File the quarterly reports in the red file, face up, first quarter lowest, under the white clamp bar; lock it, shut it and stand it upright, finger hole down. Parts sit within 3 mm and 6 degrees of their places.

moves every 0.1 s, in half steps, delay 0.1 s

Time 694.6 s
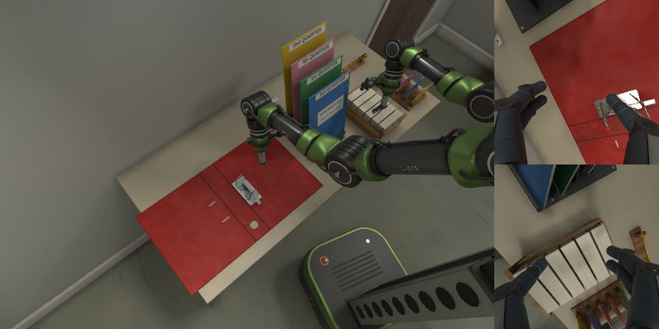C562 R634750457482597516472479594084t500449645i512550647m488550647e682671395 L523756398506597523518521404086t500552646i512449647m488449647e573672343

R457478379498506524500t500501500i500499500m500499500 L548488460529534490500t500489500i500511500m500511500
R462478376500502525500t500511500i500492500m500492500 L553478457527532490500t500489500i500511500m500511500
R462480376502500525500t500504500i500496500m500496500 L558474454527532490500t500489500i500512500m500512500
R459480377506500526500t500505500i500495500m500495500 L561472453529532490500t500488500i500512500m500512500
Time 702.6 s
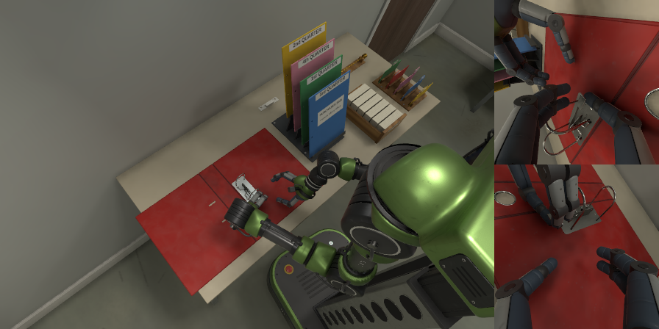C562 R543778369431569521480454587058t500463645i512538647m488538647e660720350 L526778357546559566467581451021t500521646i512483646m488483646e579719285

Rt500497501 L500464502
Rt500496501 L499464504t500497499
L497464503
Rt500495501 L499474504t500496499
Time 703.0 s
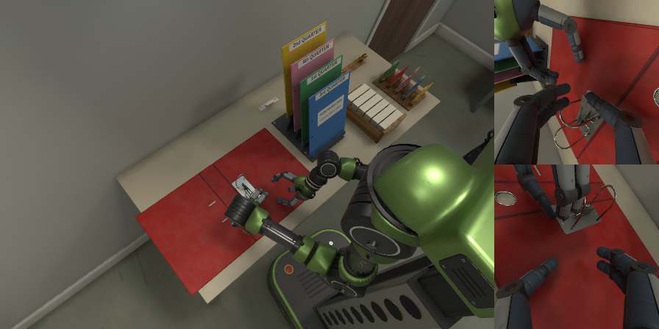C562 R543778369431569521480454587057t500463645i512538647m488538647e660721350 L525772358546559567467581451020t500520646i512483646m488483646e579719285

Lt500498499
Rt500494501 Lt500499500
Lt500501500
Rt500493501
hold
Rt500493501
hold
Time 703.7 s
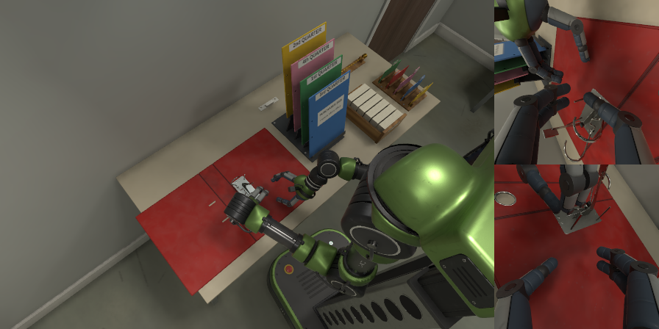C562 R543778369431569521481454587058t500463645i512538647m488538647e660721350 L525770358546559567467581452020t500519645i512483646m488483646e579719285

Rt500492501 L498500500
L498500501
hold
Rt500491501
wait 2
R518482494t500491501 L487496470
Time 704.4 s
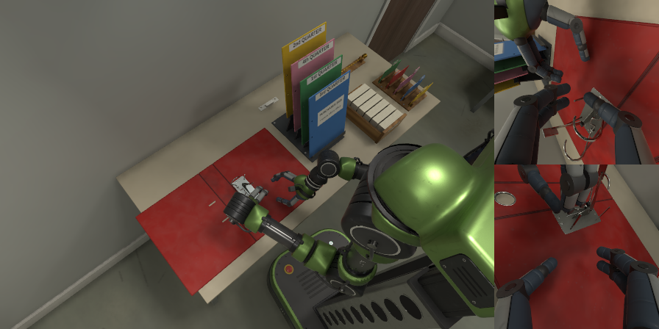C562 R543778369431569521481454587059t500462646i512538647m488538647e660721350 L525770358546559567467581452020t500519645i512483646m488483646e579719286

R535456490500500502500 L474492445501500502500
R556432489494502507500t500492500 L464478434505502505500t500496499i500503499m500503499
R570420490488504516500t500503499 L467462447510504509500t500498500i500501500m500501500
R582418493481506520500t500506499 L472440473517510514500t500495499i500504499m500504499
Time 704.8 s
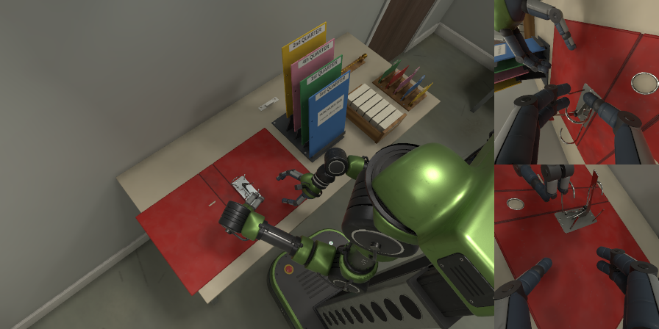C562 R550769368429568520483456588067t500454646i512538647m488538647e669720348 L520767349545558568465581454016t500517645i512484646m488484646e581719288

R586418494478506526500t500507499 L477424501524514518500t500501500i500499500m500499500
R587418496475506527500 L484416525530518521500t500496499i500504499m500504499
R587418496475506529500t500502500 L494416544532518522500t500502501i500499501m500499501
R589418496473508528500 L503422558534518522500t500501501
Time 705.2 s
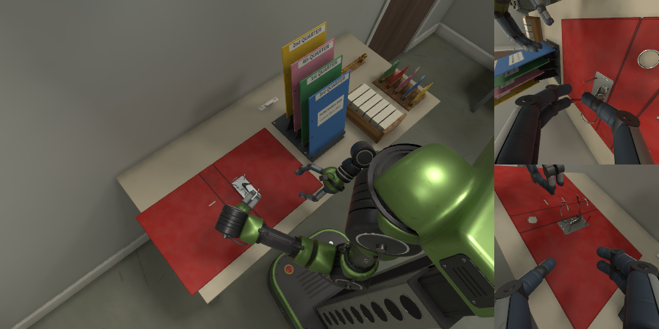C562 R564755367420559513492467594060t500461645i512538647m488538647e685716338 L516754352545552572452583471012t500515644i512486646m488486646e580719289

R589418496473508528500 L513426567534520520500
R587418496473508528500 L519430574534520520500
R581420495475508527500 L524432580535520518500
R556444497483506521500 L527436585535520518500
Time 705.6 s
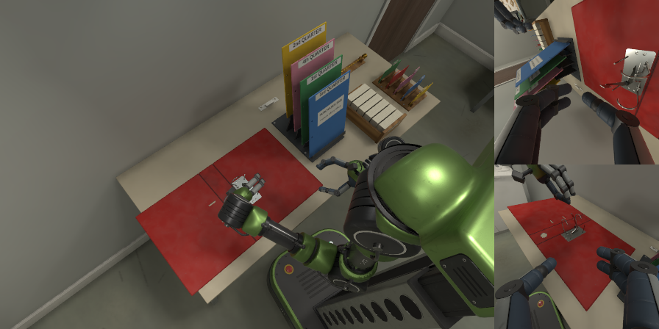C562 R579741366412547509500482598060t500461645i512538647m488538647e692710321 L519741365548544576440579493015t500517645i512484647m488484647e579719287

R530470497 L531438587535520517500
L532440590537520517500
R502498500 L532442592537518519500
L532442592537518519500
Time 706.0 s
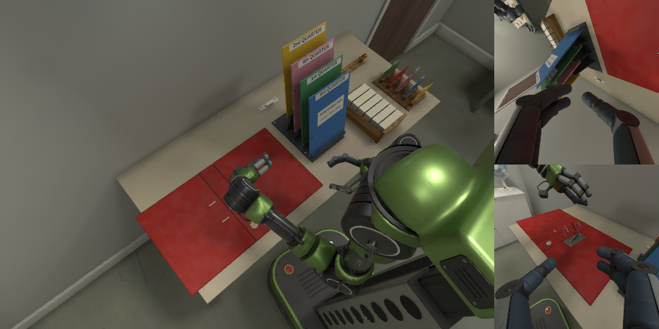C562 R583737366410543508502486599060t500461645i512538647m488538647e691708315 L524732378553534578433573514015t500517645i512484647m488484647e577719287

L534444590535518518500
L533444588535518518500
L530446589534518520500
L528446589534518520500
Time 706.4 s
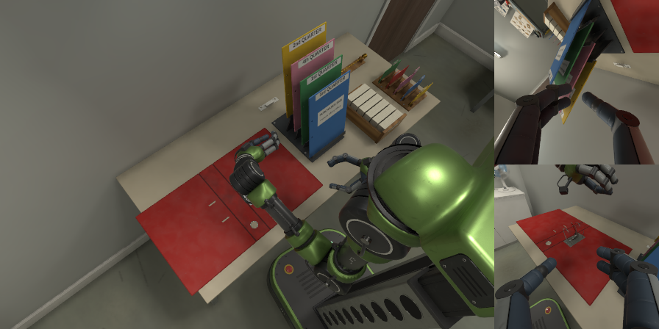C562 R583737366410543508502486599060t500461645i512538647m488538647e691708315 L530721395559524577428558538015t500517645i512484647m488484647e570720289

L528448589534518520500
L530448589534518520500
L535448588533516518500
L541456586529514515500
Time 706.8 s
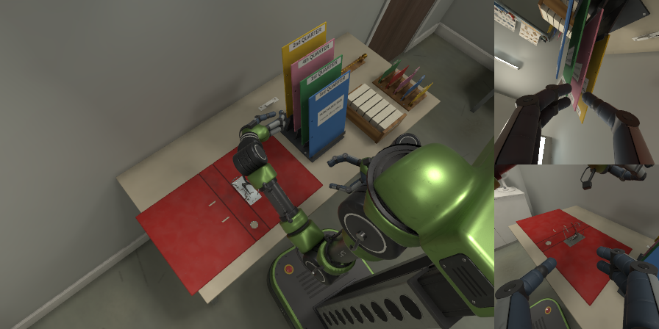C562 R583737366410543508502486599060t500461645i512538647m488538647e691708315 L535712411565516574427539555015t500517645i512484647m488484647e563721295

L553466580522510511500
L565478575513506507500
L570488568
L553496545
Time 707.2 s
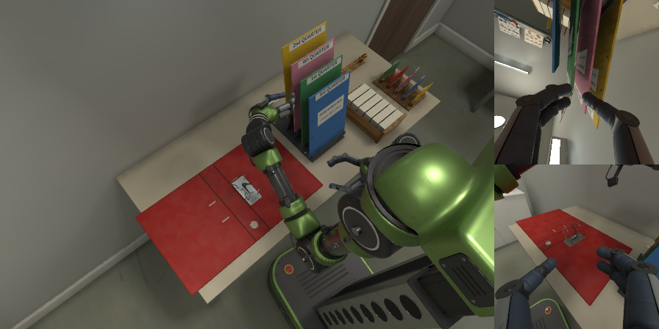C562 R583737366410543508502486599060t500461645i512538647m488538647e691708315 L545707425568513572428530562015t500517645i512484647m488484647e560720301

L529498523502500500500
L509498504
hold
hold
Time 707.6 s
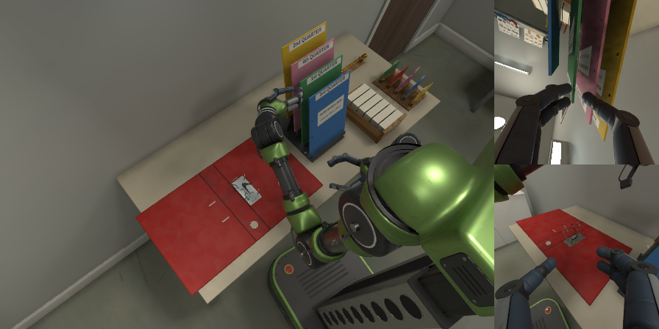C562 R583737366410543508502486599060t500461645i512538647m488538647e691708315 L549707428568512572428529563015t500517645i512484647m488484647e560720302

hold
hold
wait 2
L513498507
L524498518
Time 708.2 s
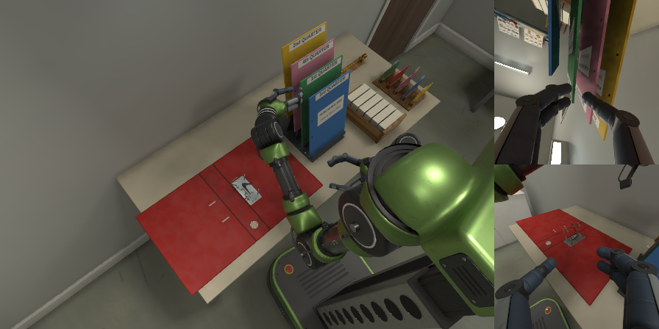C562 R583737366410543508502486599060t500461645i512538647m488538647e691708315 L549707428568512572428529563015t500517645i512484647m488484647e560720302

L534498529
L536500529t500496500i500504500m500504500
L529500523t500495500i500505500m500505500
L521500515t500495500i500505500m500505500
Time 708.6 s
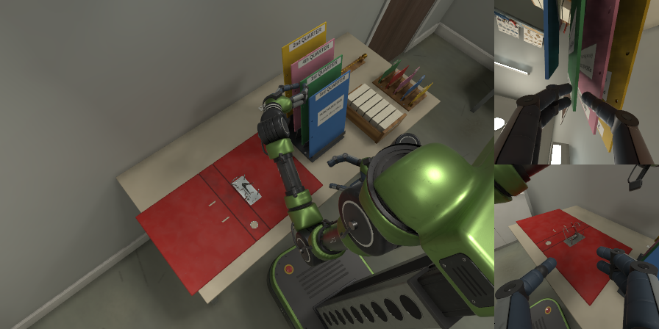C562 R583737366410543508502486599060t500461645i512538647m488538647e691708315 L554707432568512572428530563012t500515646i512486647m488486647e560720304

L514498510t500495500i500506500m500506500
L511498507t500495500i500506500m500506500
Lt500495500i500501500m500503500
Lt500494497i500505497m500505497
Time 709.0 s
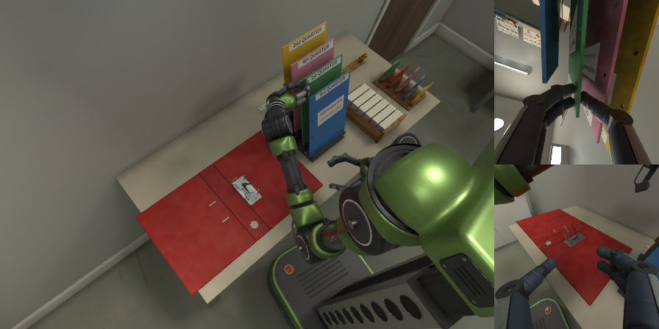C562 R583737366410543508502486599060t500461645i512538647m488538647e691708315 L556707434568512572428529563002t500510646i512491648m488491648e560720305

Lt500482489i500515492m500514492
Lt500472481i500524487m500524487
Lt500470479i500526486m500525486
L497496497t500471480
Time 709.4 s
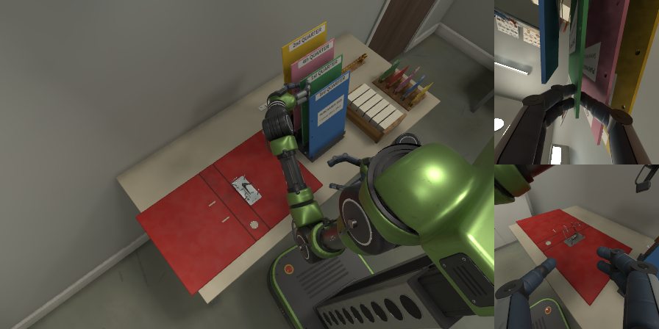C562 R583737366410543508502486599060t500461645i512538647m488538647e691708315 L557707435568512572428529563000t500508644i512492646m488492646e560720305

L480480489497504503500t500471481
L459462480495508505500
L439446471492514506500
L426440464493518504500
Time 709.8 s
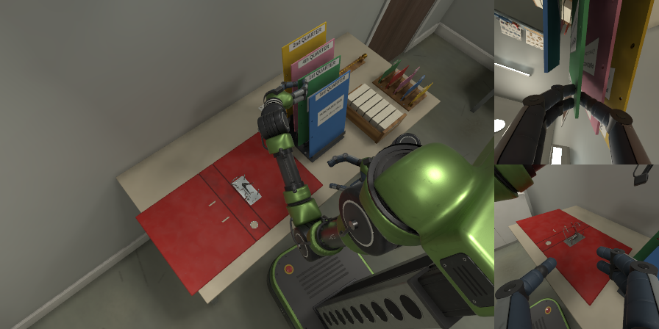C562 R583737366410543508502486599060t500461645i512538647m488538647e691708315 L551703432571516569430530565000t500507644i512492646m488492646e558719309

L416438455494522501500
L408438447495526497500
L401448440496526493500
L399462431496526491500
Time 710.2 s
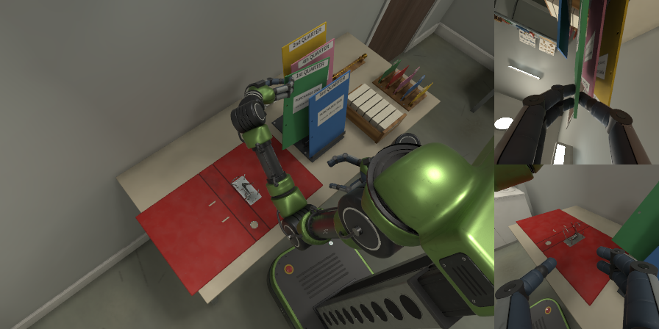C562 R583737366410543508502486599060t500461645i512538647m488538647e691708315 L536693424580517558440533573000t500507644i512492646m488492646e548716317

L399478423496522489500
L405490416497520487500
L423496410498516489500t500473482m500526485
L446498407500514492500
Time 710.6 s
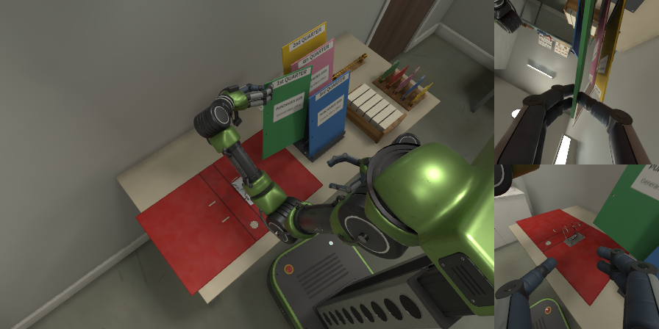C562 R583737366410543508502486599060t500461645i512538647m488538647e691708315 L522691412586514548450538578000t500506643i512492646m488491647e540714318

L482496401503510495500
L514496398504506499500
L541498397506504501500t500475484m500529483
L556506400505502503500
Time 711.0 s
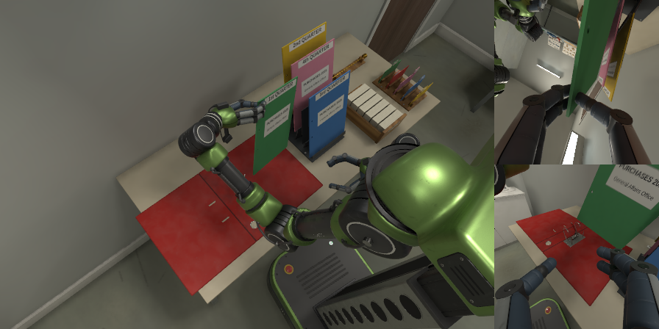C562 R582737366410543508502486599060t500461645i512538647m488538647e691708315 L519690393589511544455537581000t500505642i512492646m488490647e541716310

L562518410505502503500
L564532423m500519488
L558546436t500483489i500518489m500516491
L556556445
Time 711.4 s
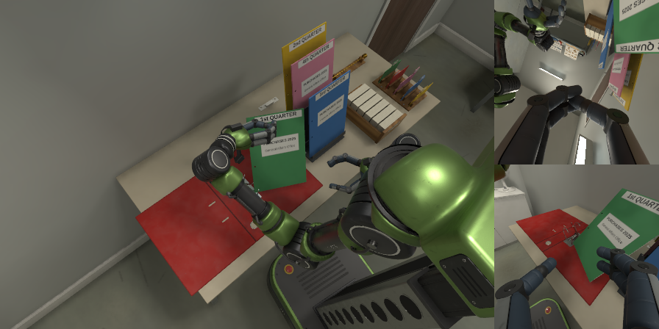C562 R583737366410543508502486599060t500461645i512538647m488538647e691708315 L530695379589512544455534582000t500497638i512499643m488500643e554720300

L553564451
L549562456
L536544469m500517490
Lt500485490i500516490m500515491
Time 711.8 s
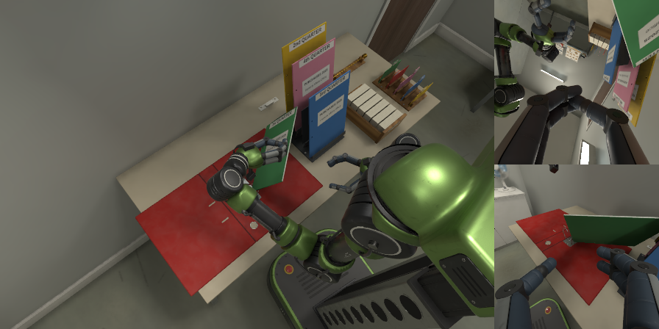C562 R583737366410543508502486599060t500461645i512538647m488538647e691708315 L538705372589511544455534582000t500497638i512499644m488500643e567720293

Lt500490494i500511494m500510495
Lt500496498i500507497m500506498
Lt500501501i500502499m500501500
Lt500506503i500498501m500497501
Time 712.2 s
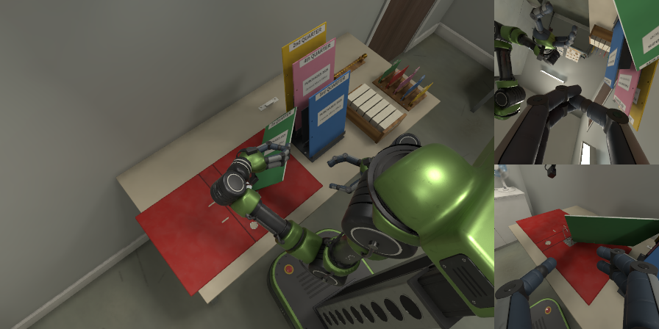C562 R583737366410543508502486599060t500461645i512538647m488538647e691708315 L538706371589512544455534582000t500498639i512498644m488499644e568720292

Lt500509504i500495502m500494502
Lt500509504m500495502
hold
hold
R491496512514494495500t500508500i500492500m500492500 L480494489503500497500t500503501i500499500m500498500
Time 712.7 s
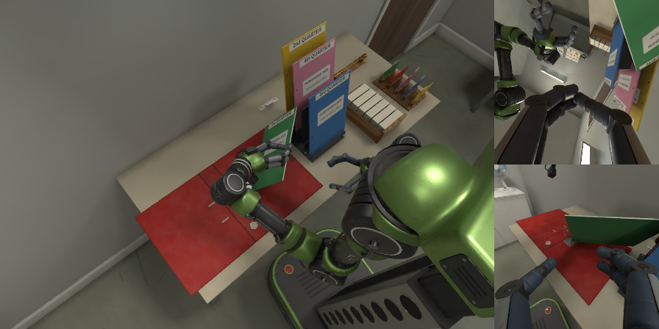C562 R583737366410543508502486599060t500461645i512538647m488538647e691708315 L538706371589512544455534582000t500506643i512494646m488494646e568720292

R482494524527490490500t500512500i500488500m500488500 L460490478504502493500t500505501i500495500m500495500
R475490535538484486500t500512500i500488500m500488500 L443488472507502489500t500510502i500490501m500490501
R472490539541484485500t500512500i500488500m500488500 L437488471507504487500t500511502i500489501m500489501
R472490539541484485500t500504499i500497499m500497499 L437486469507504487500t500508501
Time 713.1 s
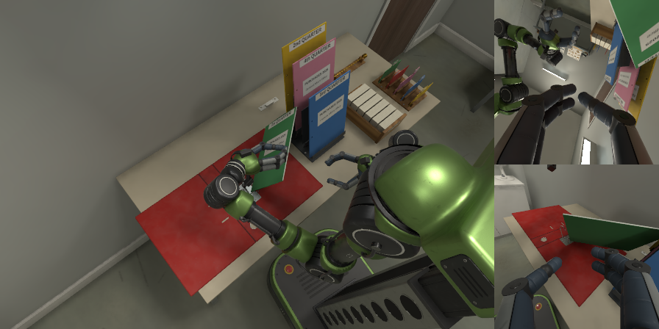C562 R580736369412546509497474597040t500471646i512528647m488528647e689710320 L533705368590508543457534583006t500512644i512489647m488489646e565721294

R473492537541484485500t500514495i500489497m500489497 L439486469507504487500i500496500m500496500
R473490535541484485500t500503500i500497500m500497500 L440484467507504487500t500501500
R473490535541484485500t500512497i500491498m500491498 L443486470507504487500t500499500i500500499m500500499
R473490535541484485500t500498502i500500501m500500501 L460490478t500499500
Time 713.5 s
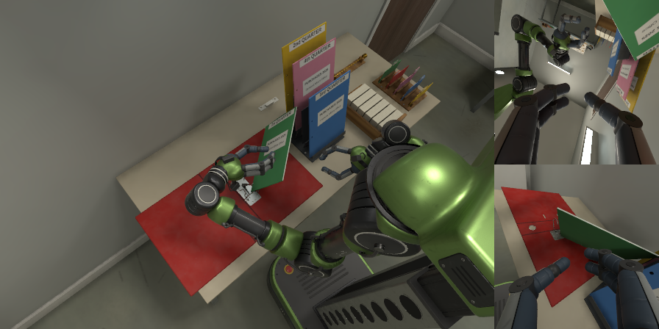C562 R575735377415552513483450585020t500482644i512519646m488519646e683715331 L521702363591498541462534586022t500520645i512481647m488481647e555720298

R473492535541484485500t500505499i500495499m500495499
R475490535541484485500t500514494i500488496m500488496
R475490535541484485500t500496501i500502501m500502501 L502498499
R475488535541484485500t500492503
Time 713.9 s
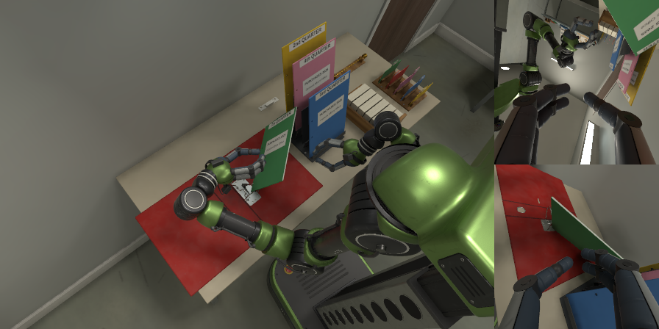C562 R570734383419555518470434569001t500492641i512510643m488510643e676718339 L517701361591495541463534587020t500519645i512482646m488482646e552720298

R473488535539484484500
R473488535539484484500
R473488535541484485500
R473488535541484485500
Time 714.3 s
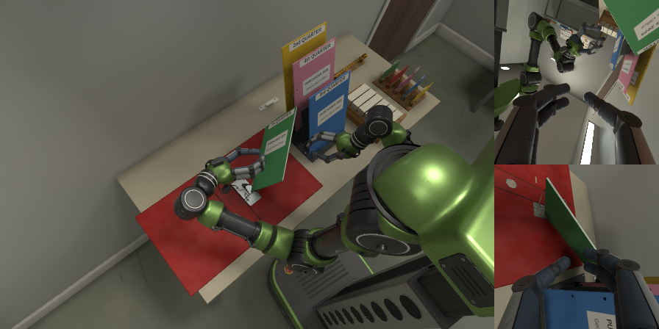C562 R565732390422558523458424548019t500482645i512518646m488518646e669720345 L517701361591495541463534587020t500519645i512482646m488482646e552720298

R473488535541484485500
R473488535541484483500
R473488535541484483500
R473488535541484483500
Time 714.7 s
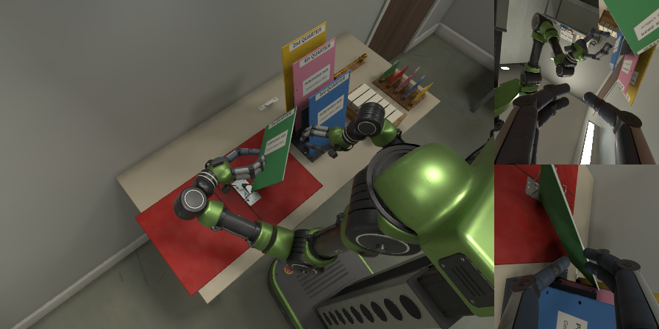C562 R561730396425559529446419524020t500481645i512518646m488518646e662720349 L517701361591495541463534587020t500519645i512482646m488482646e552720298

R473490535539484484500
R472508532529488488500
R472526530520492492500
R481526520
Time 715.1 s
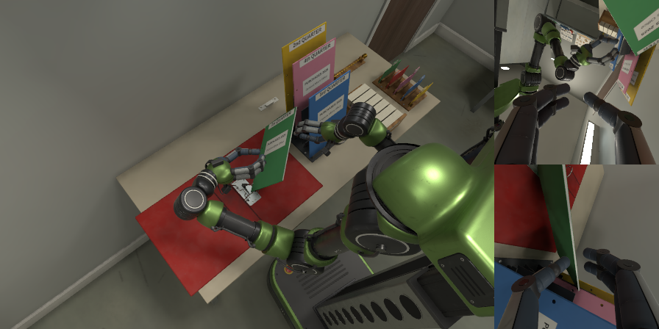C562 R556729401427558535439421504020t500481645i512518646m488518646e657721351 L517701361591495541463534587020t500519645i512482646m488482646e552720298

hold
R500504502
hold
hold
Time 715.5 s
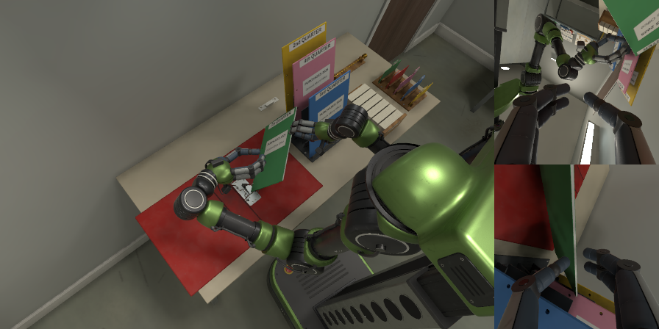C562 R553733404427558536438422500020t500481645i512518646m488518646e656720352 L517701361591495541463534587020t500519645i512482646m488482646e552720298

hold
hold
hold
R502498499 L506498501
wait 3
